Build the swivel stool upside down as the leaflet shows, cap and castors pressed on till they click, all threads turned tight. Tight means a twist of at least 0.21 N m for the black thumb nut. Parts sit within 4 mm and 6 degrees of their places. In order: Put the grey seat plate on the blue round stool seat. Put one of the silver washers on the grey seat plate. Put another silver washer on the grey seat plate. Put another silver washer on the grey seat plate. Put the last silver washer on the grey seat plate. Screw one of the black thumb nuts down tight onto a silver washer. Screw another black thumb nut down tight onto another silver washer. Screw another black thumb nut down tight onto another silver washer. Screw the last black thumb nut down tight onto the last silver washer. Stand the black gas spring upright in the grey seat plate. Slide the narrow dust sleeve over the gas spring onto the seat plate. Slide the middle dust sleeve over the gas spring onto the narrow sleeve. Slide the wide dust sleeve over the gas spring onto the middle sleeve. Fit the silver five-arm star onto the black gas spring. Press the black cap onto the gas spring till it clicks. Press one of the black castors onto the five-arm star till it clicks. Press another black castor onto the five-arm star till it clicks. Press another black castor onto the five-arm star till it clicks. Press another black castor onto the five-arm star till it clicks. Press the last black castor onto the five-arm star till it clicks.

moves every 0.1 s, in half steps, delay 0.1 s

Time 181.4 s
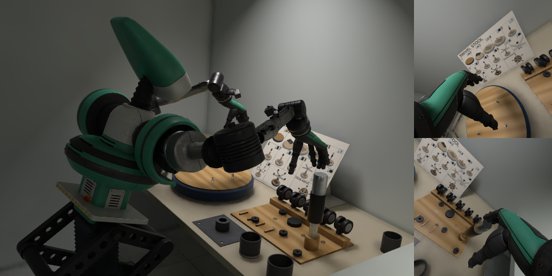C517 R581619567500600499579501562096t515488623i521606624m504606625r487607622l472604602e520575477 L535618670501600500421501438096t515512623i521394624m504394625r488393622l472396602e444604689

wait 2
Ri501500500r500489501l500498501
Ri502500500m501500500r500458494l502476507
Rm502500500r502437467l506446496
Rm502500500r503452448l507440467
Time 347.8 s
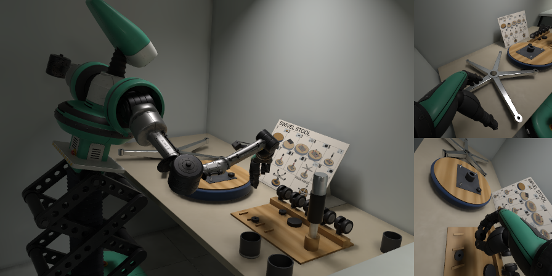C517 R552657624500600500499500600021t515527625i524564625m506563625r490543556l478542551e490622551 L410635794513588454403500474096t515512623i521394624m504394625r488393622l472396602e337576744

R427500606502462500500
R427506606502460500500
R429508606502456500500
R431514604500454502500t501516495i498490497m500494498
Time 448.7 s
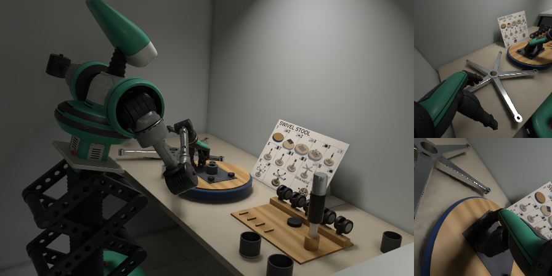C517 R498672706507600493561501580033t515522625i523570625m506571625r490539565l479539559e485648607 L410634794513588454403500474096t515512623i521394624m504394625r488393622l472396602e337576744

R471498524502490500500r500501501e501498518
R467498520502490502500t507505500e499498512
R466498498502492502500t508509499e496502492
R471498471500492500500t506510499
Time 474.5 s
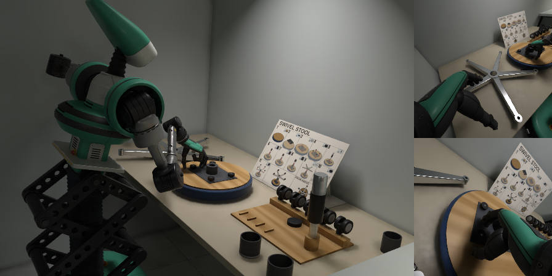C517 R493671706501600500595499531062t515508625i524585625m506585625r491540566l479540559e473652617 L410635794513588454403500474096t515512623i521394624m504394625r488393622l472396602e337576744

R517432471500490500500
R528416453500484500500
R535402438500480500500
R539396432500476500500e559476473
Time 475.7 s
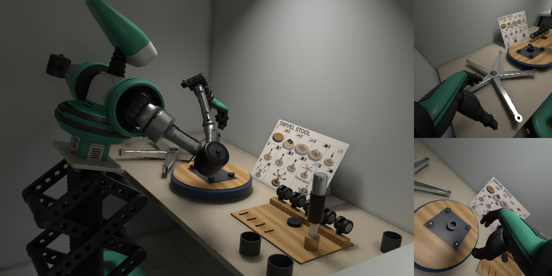C517 R514617671501600500576499565062t515508625i524585625m506585626r490540566l479540559e511621589 L410635795513588453403500474096t515512623i521394624m504394625r488393622l472396602e337576744

R571446404500484502500e480430377
R575464402500490502500
R581482402500492502500
R583496402500492500500e448474417
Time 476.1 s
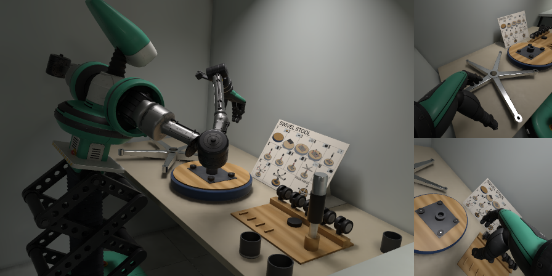C517 R527606654501600500567500574062t515508625i524585625m506585626r490540566l479540559e508606563 L410634794513588453403500474096t515512623i521394624m504394625r488393622l472396602e337576744

R585508402500494500500e446482427
R583514404500494500500e453490446
R583516404500494498500e466504468
R583514402500494498500
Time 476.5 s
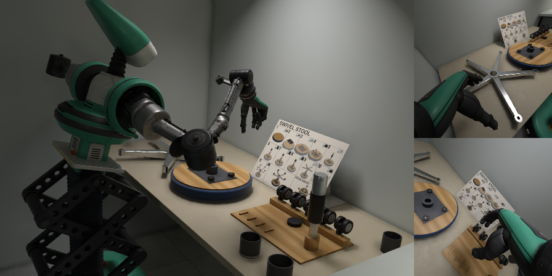C517 R547607631499600500563500578062t515508625i524585625m506585626r490540566l479540559e498602548 L410634794513588454403500474096t515512623i521394624m504394625r488393622l472396602e337576744

R581516400
R581514400498498498500
R579518398498498498500
R579518398
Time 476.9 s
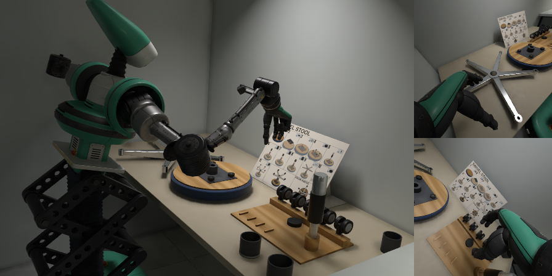C517 R564611610500600501560500580062t515508625i524585625m506585626r490540566l479540559e494605545 L410634794513588454403500474096t515512623i521394624m504394625r488393622l472396602e337576744

R579516398498498500500
R579516396498498498500
R579516394500498498500
R573518400
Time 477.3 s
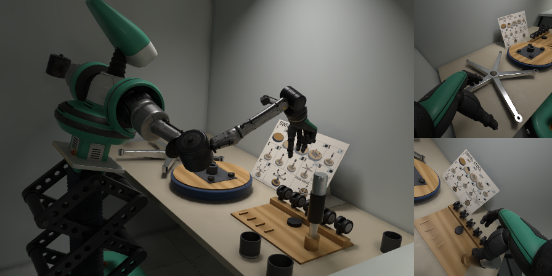C517 R581615588500600500559500581062t515508625i524585625m506585626r490540566l479540559e496601546 L410634794513588454403500474096t515512623i521394624m504394625r488393622l472396602e337576744

R566516411
R549514433498498498500
R532508458
R517504479
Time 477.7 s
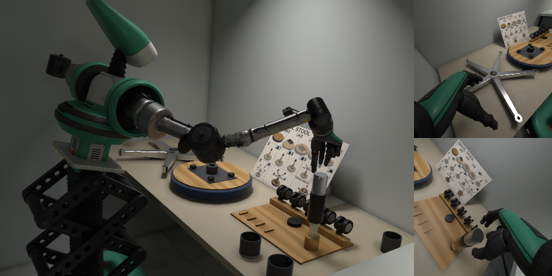C517 R594618570500600502557499582062t515508625i524585625m506585626r490540566l479540559e505597554 L410634794513588454403500474096t515512623i521394624m504394625r488393622l472396602e337576744

hold
R502498500
hold
hold
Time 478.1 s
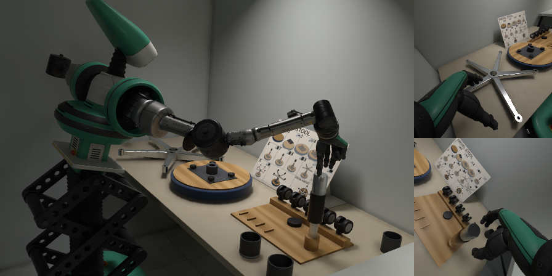C517 R596619567500600500557499582062t515508625i524585625m506585626r490540566l479540559e507596557 L410635794513588454403500474096t515512623i521394624m504394625r488393622l472396602e337576744

R499510514
R499524526498500502500
R499538528
R501542522500498500500
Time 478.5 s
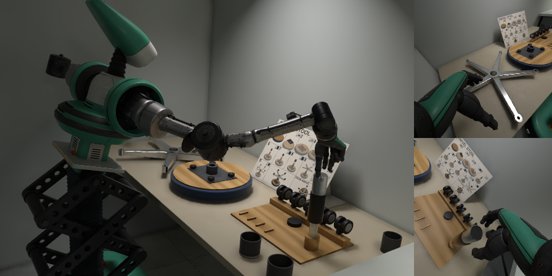C517 R596622571499600499557501582062t515508625i524585625m506585626r490540566l479540559e507597557 L409634794513588454403500474096t515512623i521394624m504394625r488393622l472396602e337576744

R501542510
R500536502
R498522500
hold
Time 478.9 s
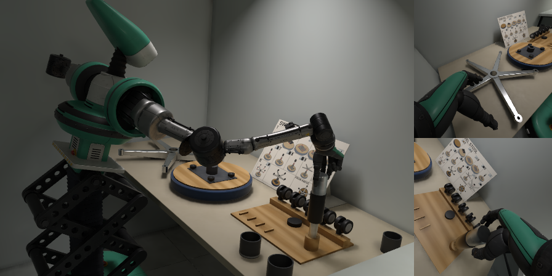C517 R596630573500600500556501583062t515508625i524585625m506585626r490540566l479540559e505601556 L410634794513588454403500474096t515512623i521394624m504394625r488393622l472396602e337576744

R500498500
hold
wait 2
Rt500504500i500494500m500494500
Rt500510500i500488500m500489500
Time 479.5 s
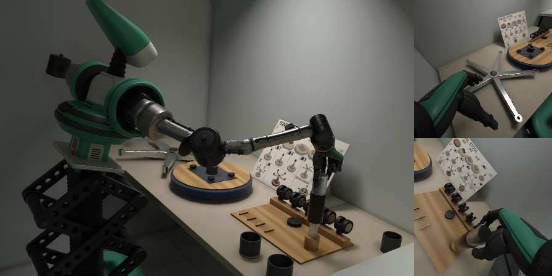C517 R596631573500600500556500583062t515508625i524585625m506585626r490540566l479540559e505602556 L410635794513588454403500474096t515512623i521394624m504394625r488393622l472396602e337576744

Rt500510500i500488500m500488500
Rt500510500i499488500m500487500
Rt500510500i499488500m500487500
Rt500508498i499497499m500496498r500500499
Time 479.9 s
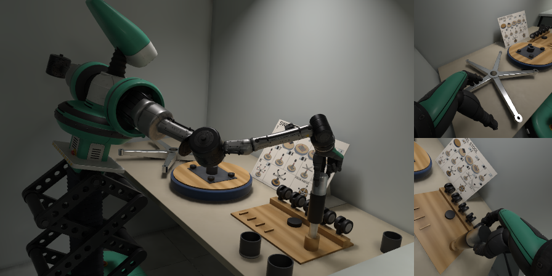C517 R596631573500600500556500583041t515517625i524572625m506572626r490540566l479540559e505602556 L410635794513588454403500474096t515512623i521394624m504394625r488393622l472396602e337576744

Rt502529492i499490497m499490495r500500498l500500498
Rt505547481i498481493m499482490r500500497
Rt505549478i497476491m499477489r500500497l500500497
Rt506549477i496472490m499473488r500500497
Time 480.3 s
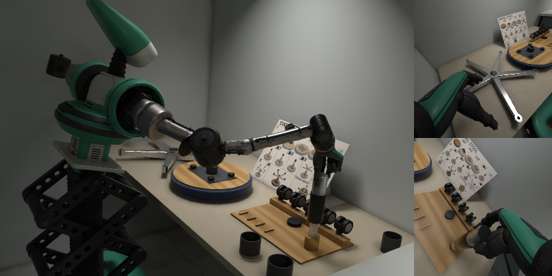C517 R596631573500600500556500583037t515520624i524571625m506571625r491540564l479540558e505602556 L410635794513588454403500474096t515512623i521394624m504394625r488393622l472396602e337576744

Rr500500497l501500498
Rr500500497l501501498
Rr500500497l500501498
R500490500
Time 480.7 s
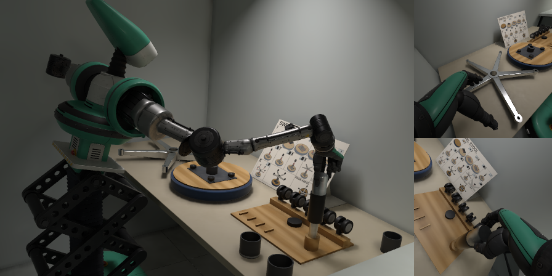C517 R596631573500600500556501583036t516520624i524571625m503570625r491540561l479540555e505602556 L410634794513588454403500474096t515512623i521394624m504394625r488393622l472396602e337576744

R500474500t505549477r499501497l500500498
R498454500
R496436500t504549477l500501498
R492424506
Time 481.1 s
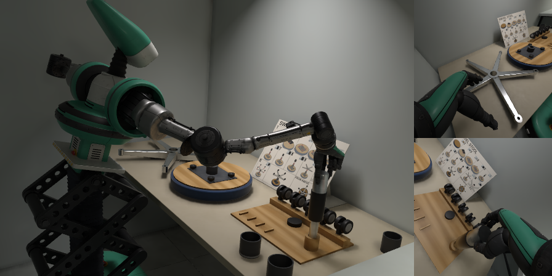C517 R596628573499600500556501583036t516520624i524572625m503569625r490540557l479541552e506600556 L410634794512588454403500474096t515512623i521394624m504394625r488393622l472396602e337576744

R489426515r500502499l500501499
R478430533
R461432558
R446428579
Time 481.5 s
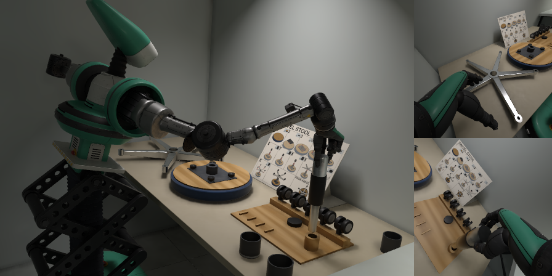C517 R594614576500600500556501583036t516520624i524571625m503569625r490542556l478542551e507597557 L410634794512588454403500474096t515512623i521394624m504394625r488393622l472396602e337576744

R437426593t503549477r500501499
R433430602500500502500e494498494
R429440606
R429452608
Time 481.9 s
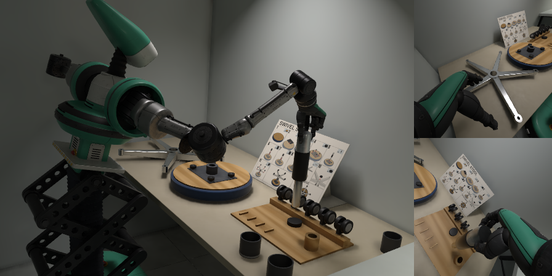C517 R583601594500600499556501583036t515520624i524571625m503570625r490543556l478542551e504597554 L410634794512588454403500474096t515512623i521394624m504394625r488393622l472396602e337576744

R428464610
R428472612
R426480612
R426486614502500502500
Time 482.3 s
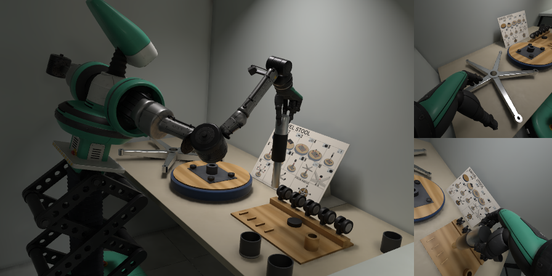C517 R568593617500600499557501582036t514520624i524571625m503570625r490543556l478542551e506599557 L410634794512588454403500474096t515512623i521394624m504394625r488393622l472396602e337576744

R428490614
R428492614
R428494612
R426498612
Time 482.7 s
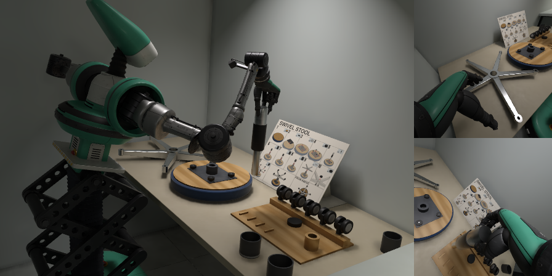C517 R552592641500600499557501582036t514520624i524571625m503570625r490543556l478542551e512602567 L410635794512588454403500474096t515512623i521394624m504394625r488393622l472396602e337576744

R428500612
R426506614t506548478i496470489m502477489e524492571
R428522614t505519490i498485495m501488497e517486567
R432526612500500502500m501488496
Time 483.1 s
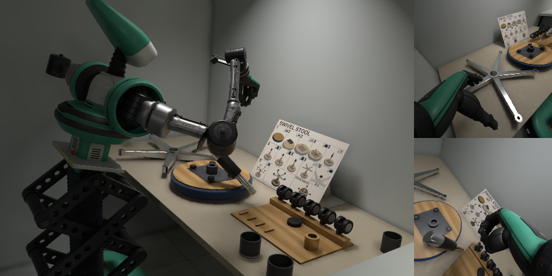C517 R537592665500600500557500582000t515551615i522554621m504553618r490543556l478542551e517601583 L409635794513588454403500474096t515512623i521394624m504394625r488393622l472396602e337576744

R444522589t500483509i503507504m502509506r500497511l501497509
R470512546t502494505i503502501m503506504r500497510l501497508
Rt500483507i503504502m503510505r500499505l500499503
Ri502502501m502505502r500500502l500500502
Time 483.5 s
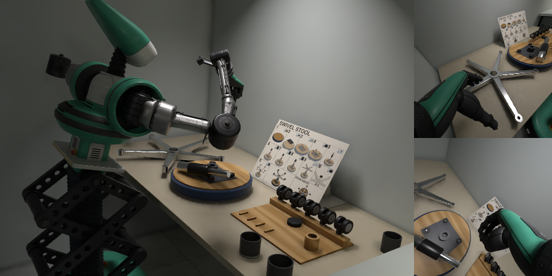C517 R525597683500600499557501582000t515544621i522558624m504556623r490540564l479539558e519601596 L410635795513588453403500474096t515512623i521394624m504394625r488393622l472396602e337576744

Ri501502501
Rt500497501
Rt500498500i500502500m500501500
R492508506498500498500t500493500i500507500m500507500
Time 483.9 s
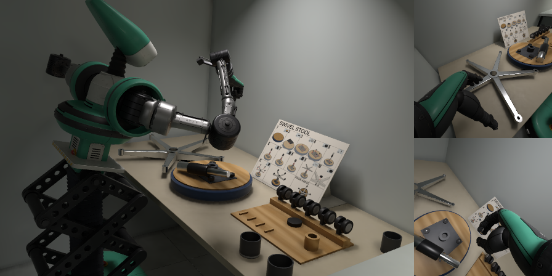C517 R525597682500600500557501582012t515534624i524560625m506560625r490540566l479539560e519601595 L410635794513588454403500474096t515512623i521394624m504394625r488393622l472396602e337576744

R483520517496500494500t500488500i500512500m500512500
R466542532493502490500t501484500i500516500m500516500
R450564547493502488500t501483500i500517500m500517500
R441586553498500496500t500486500i500513500m500513500
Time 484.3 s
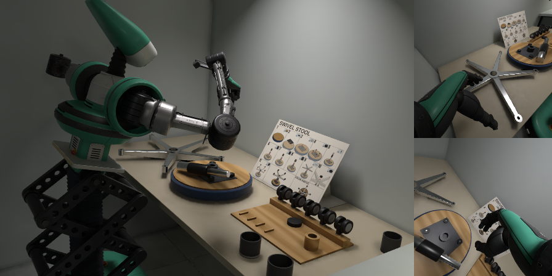C517 R522601686503600497557500582036t515522624i524572625m506573625r490540566l479539560e519602598 L410634794513588454403500474096t515512623i521394624m504394625r488393622l472396602e337576744

R439598553504500506500
R440606535500500502500i500503500
R443612513491502484500
R443616491480504469500
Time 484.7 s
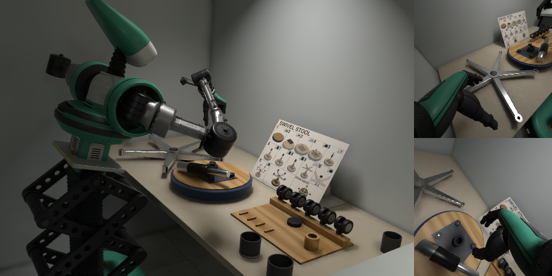C517 R509621696504600496558501582062t515508624i524585625m506585625r490540566l479539560e516611604 L410635794513588454403500474096t515512623i521394624m504394625r488393622l472396602e337576744

R445620477474506459500e487524521
R450614468474506457500e487520529
R458602468474506461500e484524533
R471580475480504471500e483524529
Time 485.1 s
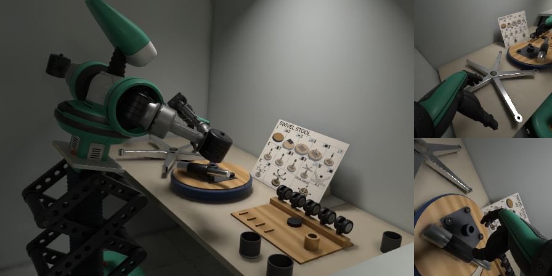C517 R499645691530593480560497580063t515508624i524586625m506585625r490540566l479539560e513617608 L409635794513588454403500474096t515512623i521394624m504394625r488393622l472396602e337576744

R485554487489502485500e489516517
R496530494496502494500e494508506
R498510498
hold
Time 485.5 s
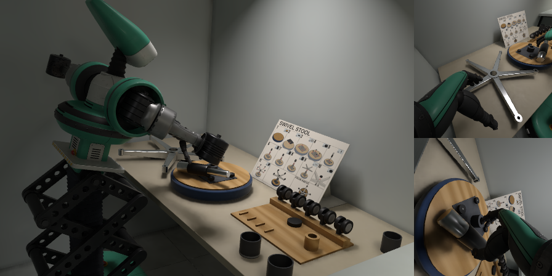C517 R495658687542586471562496579063t515508624i524586625m506585625r490540566l479539560e510621612 L410635794513588454403500474096t515512623i521394624m504394625r488393622l472396602e337576744

hold
R500500500
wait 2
R504510498
R508524494500498498500
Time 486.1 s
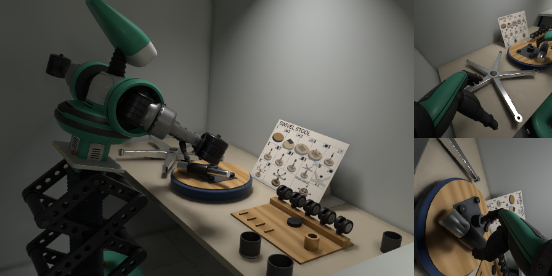C517 R495658687542586471562496579063t515508624i524586625m506585625r490540566l479539560e510621612 L410635794513588454403500474096t515512623i521394624m504394625r488393622l472396602e337576744

R510534492
R510536492
R508532494
R506528496
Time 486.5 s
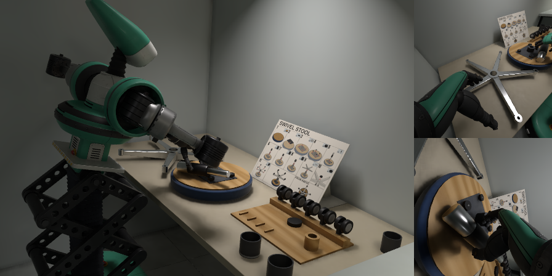C517 R497665686543586471561496579063t515508624i524586625m506585625r490540566l479539560e510623609 L410635794513588454403500474096t515512623i521394624m504394625r488393622l472396602e337576744

R502518498
R500508498
hold
hold
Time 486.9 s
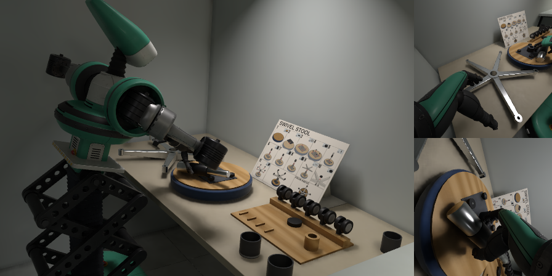C517 R498669685543586472561496579063t515508624i524586625m506585625r490540566l479539560e509624607 L410635794513588454403500474096t515512623i521394624m504394625r488393622l472396602e337576744

Rt500503500i500499500m500499500
Rt500508500i500493500m500493500
Rt500513500i500488500m500488500
Rt500512500i500488500m500488500
Rt500498500i500488500m500488500
Rt500502500i500499500m500498500
